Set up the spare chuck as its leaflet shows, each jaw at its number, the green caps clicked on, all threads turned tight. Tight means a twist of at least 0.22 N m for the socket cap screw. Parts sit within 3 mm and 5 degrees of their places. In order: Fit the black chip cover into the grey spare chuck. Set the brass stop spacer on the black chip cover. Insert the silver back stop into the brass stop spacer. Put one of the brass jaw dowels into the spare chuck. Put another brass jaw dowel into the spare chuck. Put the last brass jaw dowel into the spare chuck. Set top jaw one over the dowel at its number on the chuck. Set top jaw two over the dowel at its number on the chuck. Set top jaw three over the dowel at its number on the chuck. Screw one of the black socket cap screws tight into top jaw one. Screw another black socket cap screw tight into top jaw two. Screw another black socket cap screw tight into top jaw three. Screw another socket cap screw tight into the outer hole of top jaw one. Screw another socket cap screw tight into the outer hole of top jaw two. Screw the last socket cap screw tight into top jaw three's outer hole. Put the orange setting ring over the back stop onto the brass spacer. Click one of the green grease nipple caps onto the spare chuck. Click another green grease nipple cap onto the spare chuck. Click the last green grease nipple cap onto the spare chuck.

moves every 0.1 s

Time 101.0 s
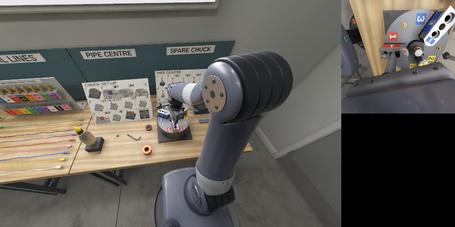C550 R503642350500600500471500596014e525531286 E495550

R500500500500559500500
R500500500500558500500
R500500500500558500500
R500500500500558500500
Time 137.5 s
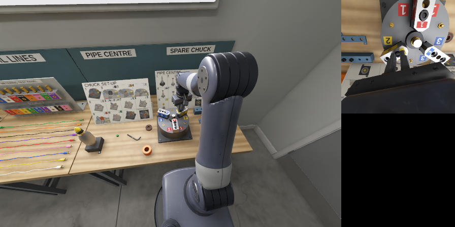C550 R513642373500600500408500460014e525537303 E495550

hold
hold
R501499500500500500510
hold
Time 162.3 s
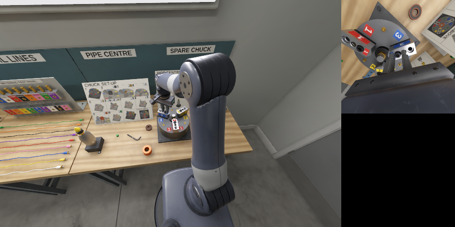C550 R488642370500600500409500542016e516538303 E495550

R501500499
hold
hold
hold
R500500499500513500500
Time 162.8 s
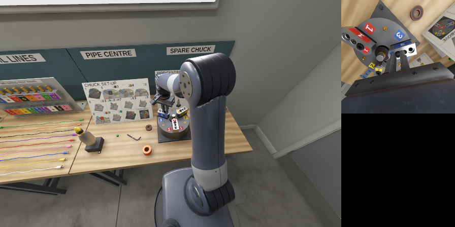C550 R488642370501600500410501543014e516538303 E495550

R500500499500536500500
R500500499500553500500
R500500499501559500500
R500500500501560500500
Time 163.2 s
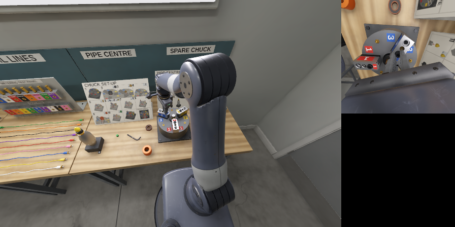C550 R488642370500600500455500589014e516538303 E495550

R500500500500558500500
R500500500500559500500
R500500500500558500500
R500500500500558500500
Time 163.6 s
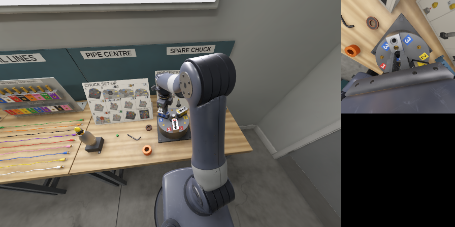C550 R488642369500600500539500592014e516538303 E495550

R500500500500559500500
R500500500501559500500
R500500500501559500500
R500500500500559500500
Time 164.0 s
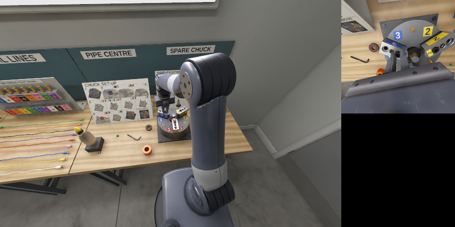C550 R488642369500600500598500518014e516538303 E495550

R500500500500558500500
R500500501500558500500
R501500501500558500500
R501500501501558499500
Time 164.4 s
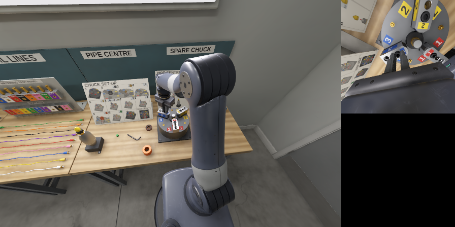C550 R488642369500600499577500437014e516539303 E495550

R501500500501558499500
R501500500501559500500
R501500500500558500500
R501500500500559500500
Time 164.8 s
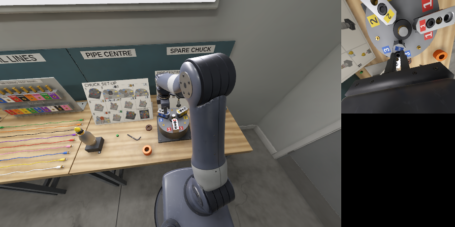C550 R488642369500600500501500400014e516538303 E495550

R501500500500558500500
R501500500500558499500
R501500500500558499500
R501500500500545500500
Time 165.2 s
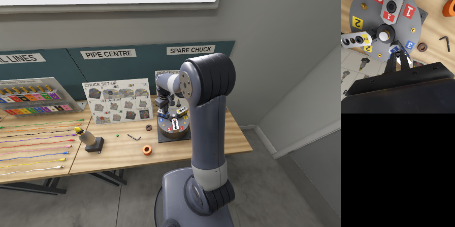C550 R488642370500600500425500433014e516539303 E495550

R501500500501522500500
hold
hold
R501500499500500500510
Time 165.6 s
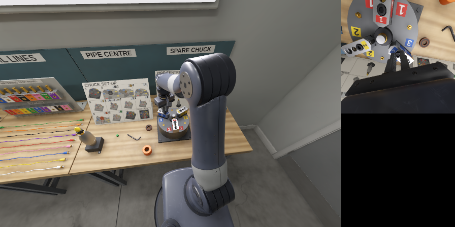C550 R488642370500600500419500442014e516538303 E495550

hold
hold
hold
R501499500500496500500
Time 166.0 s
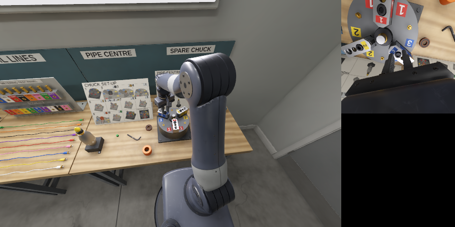C550 R488642369500600500419500441024e516538303 E495550

R501499500500475500500
R501499499500454500500
R500499499500444500500
R500499499500442501500
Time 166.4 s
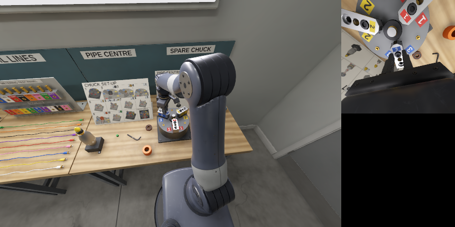C550 R488642370500600500473500404024e516538303 E495550

R501499500500443501500
R501499500500441500500
R501499499500442500500
R501500499500443501500
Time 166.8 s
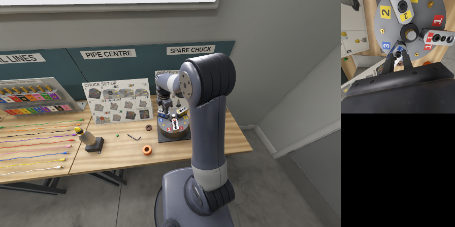C550 R488642370500600500557500418024e516538303 E495550

R501499499500442501500
R501499499500442500500
R501499499500442500500
R500500500500441500500
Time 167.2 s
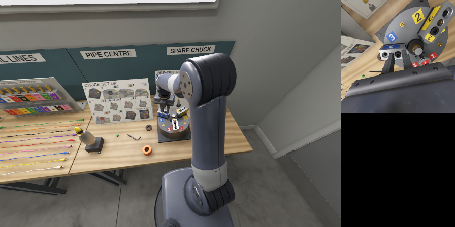C550 R488642369500600500599500490024e516538303 E495550

R500500500500442500500
R501499499500441500500
R501499499500442500500
R501499499500441500500
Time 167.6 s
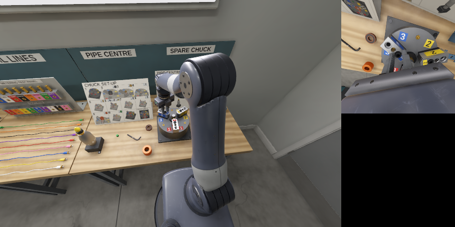C550 R488642370500600500571500570024e516538303 E495550

R501500499500442501500
R501499499500442501500
R501499500500441500500
R501499500500442500500
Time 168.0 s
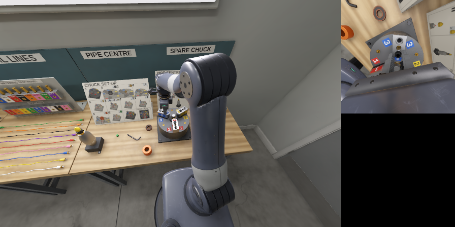C550 R488642370500600500502500600024e516538303 E495550

R501500499500443500500
R501499499500443500500
R500499499500443500500
R500499500500445501476
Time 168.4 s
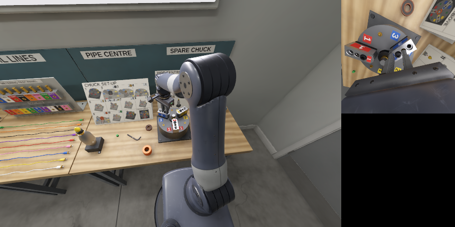C550 R488642369500600500419500559024e516538303 E495550

R501500500500465501500
R501500499500488500500
hold
R500499500500504500500
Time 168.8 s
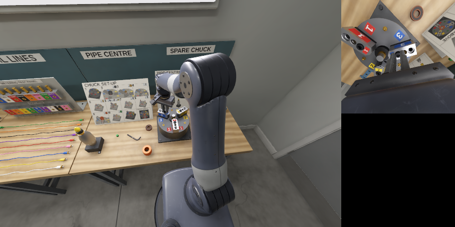C550 R488642369500600500409500541014e516538303 E495550

R500499500500525500500
R500499500500546500500
R500500500501557500500
R500500500501559500500
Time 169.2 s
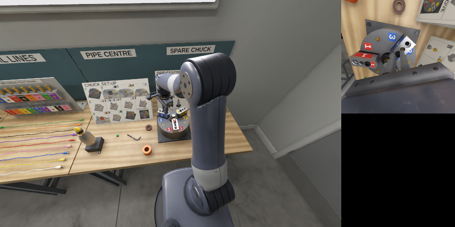C550 R488642370500600500454500589014e516538303 E495550

R500500500500559500500
R500500500500559500500
R500500500500560500500
R500499500500560500500
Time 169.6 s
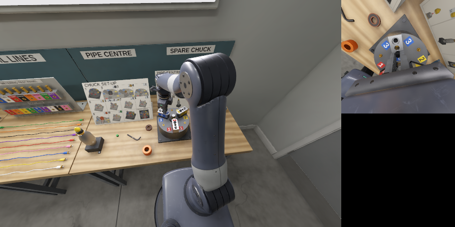C550 R488642370500600500538500592014e516538303 E495550

R500499500500559500500
R500499500500560500500
R500499500500559500500
R500500500500560500500
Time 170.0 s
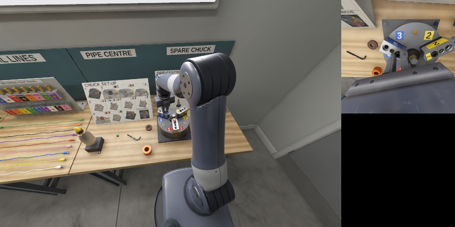C550 R488642369500600500596500529014e516538303 E495550

R500500500500559500500
R500500500500559500500
R500500500500559499500
R500500500500560499500
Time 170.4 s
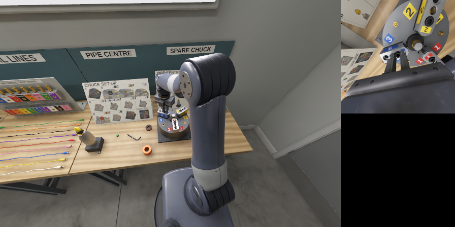C550 R488642369500600499584499446014e516539303 E495550

R500500500501560500500
R500500500501559500500
R500500500500559500500
R500500500500558500500
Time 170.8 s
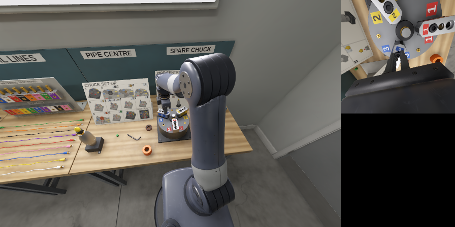C550 R488642370500600500512500401014e516539303 E495550

R500500500501559500500
R500499500501558500500
R500499500500558500500
R500499500500554500500
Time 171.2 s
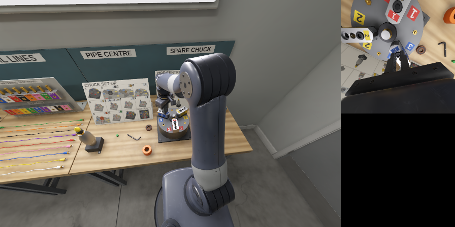C550 R488642369500600500432500426014e516538303 E495550

R500499500500534500500
R500499500500513500500
hold
hold
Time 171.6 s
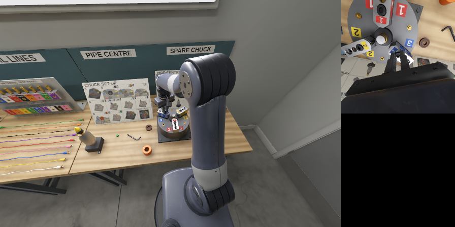C550 R488642369500600500418500442014e516539303 E495550

R500499500501499500510
hold
R501500499
hold
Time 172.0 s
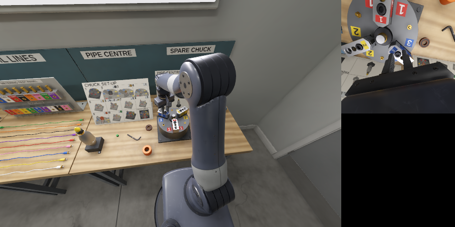C550 R488642370500600500419500442024e516538303 E495550

R501499499500496500500
R501499499500476500500
R501499499500454500500
R501499499500444500500
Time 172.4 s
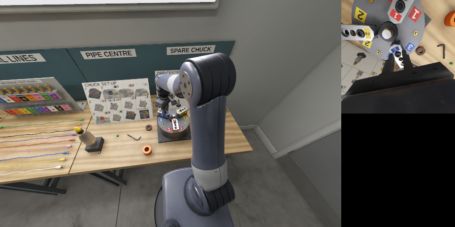C550 R488642369500600500453501412024e516538303 E495550

R501499499499442501500
R501499500499441501500
R501499500500442500500
R501499499500442500500
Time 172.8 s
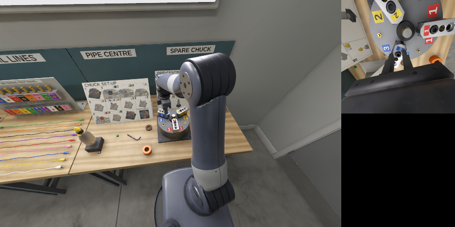C550 R488642370500600500527500404024e516538303 E495550

R501500499500442501500
R501500500500441501500
R501499499500442500500
R500499499500443500500
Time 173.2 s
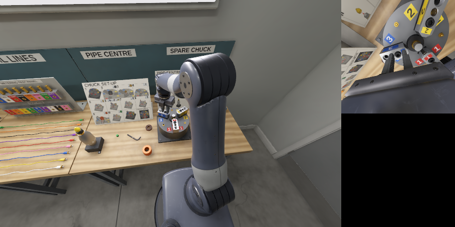C550 R488642369500600500591500458024e516538303 E495550

R500499499500441501500
R501500500500441501500
R501500500500442500500
R501499499500442500500
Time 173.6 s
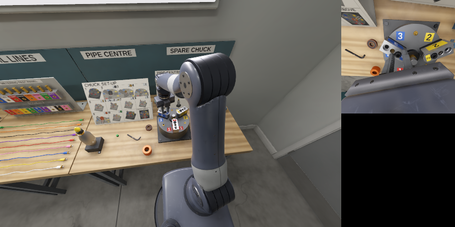C550 R488642370500600500585500553024e516538303 E495550

R501499499500443500500
R501499499500442500500
R501500499500441500500
R501500499500441501500
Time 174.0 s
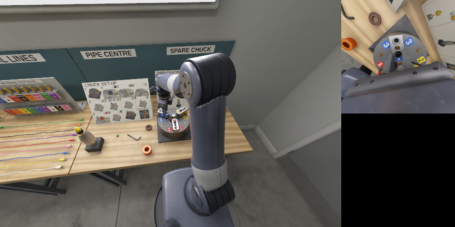C550 R488642369500600500524500597024e516538303 E495550

R501499500500442501500
R501499500500441500500
R501499499500442500500
R500500499500443500500
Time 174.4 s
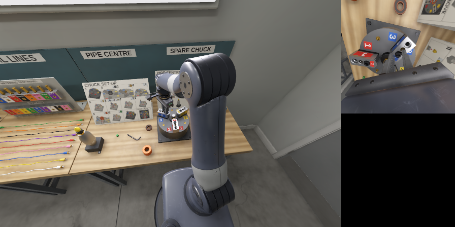C550 R488642369500600500434500575024e516538303 E495550

R501499499500446501476
R501499500500465501500
R501499500500488500500
hold
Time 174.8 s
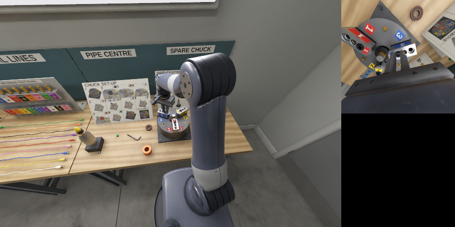C550 R488642369500600500409500541014e516538303 E495550

R500500499500504500500
R500500499500524500500
R501500499500546500500
R501500499500556500500
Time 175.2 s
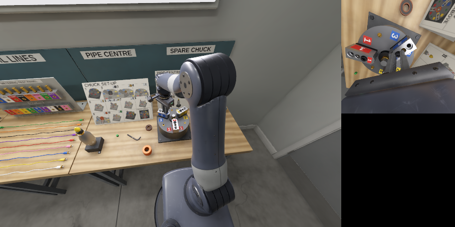C550 R488642369500600500437500578014e516538303 E495550

R501500500500558500500
R501500500500557499500
R500500500500558499500
R500500499500559499500
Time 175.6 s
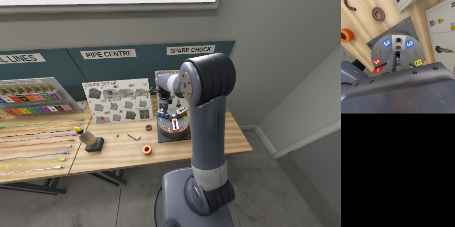C550 R488642369500600500519500598014e516538303 E495550

R500500499501558500500
R501500500501558500500
R501500500500557500500
R501500500500558500500
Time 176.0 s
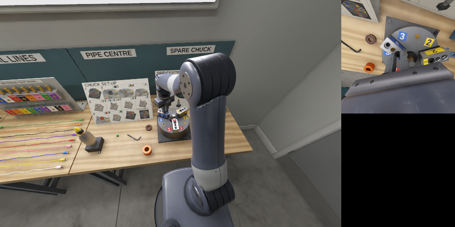C550 R488642370500600500587500549014e516538303 E495550

R500500499500559500500
R500500499500559500500
R500500499500559500500
R501500500500559500500
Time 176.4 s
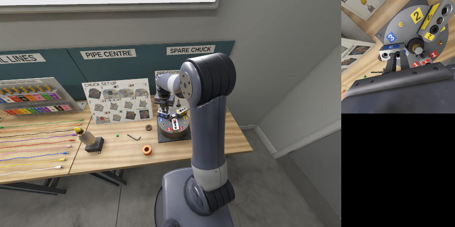C550 R488642369500600500593500464014e516538303 E495550

R501500500500559500500
R501500500500558499500
R501500500500558499500
R500500500500558500500
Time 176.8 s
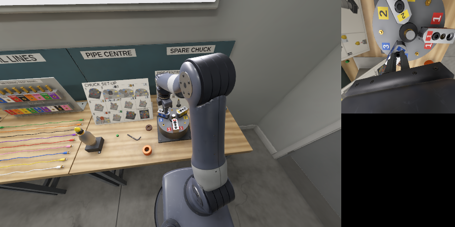C550 R488642370500600500533500406014e516539303 E495550

R500500499500558500500
R500500499500559500500
R501500500500559499500
R501500500500557499500
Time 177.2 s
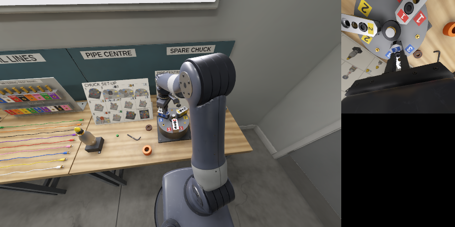C550 R488642369500600499448499414014e516539303 E495550

R501500500501554500500
R501500500501533500500
R501500499500512500500
hold
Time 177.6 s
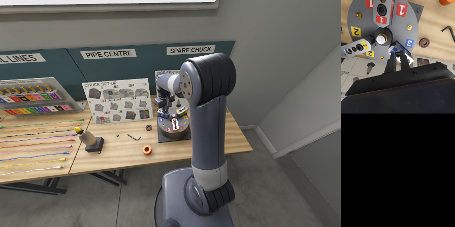C550 R488642369500600500419500442014e516538303 E495550

hold
R501500499500500500510
hold
hold
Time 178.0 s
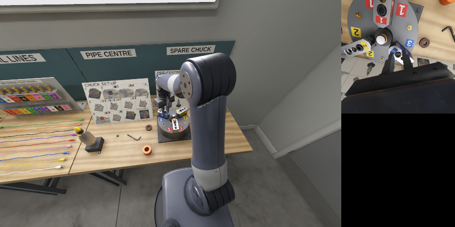C550 R488643369500600500419500442024e516538303 E495550

R500499500
R500499500500496500500
R501499499500477500500
R501499499500456500500
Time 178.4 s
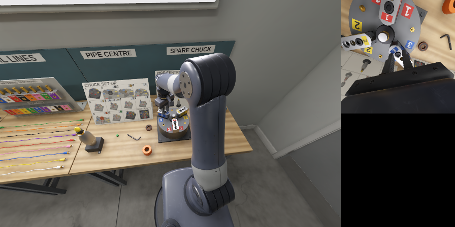C550 R488642369500600500434500425024e516538303 E495550

R501499499500446500500
R501499500500444501500
R501499500500444501500
R501499500500444501500
